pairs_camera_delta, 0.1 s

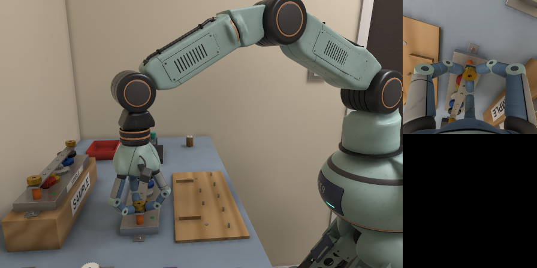R -133 159 635, -1 96 28, -99 -5 12, 26, tips 0 -21 132, 18 10 133, -19 11 133. Base. Camera 1236, 1 -96 -28

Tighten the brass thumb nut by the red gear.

position x=+0 y=+0 z=+0 rotation rx=+0.2 ry=-27.8 rz=-8.2 index index_x=+0 index_y=+0 index_z=-1 middle middle_x=+0 middle_y=+0 middle_z=+0
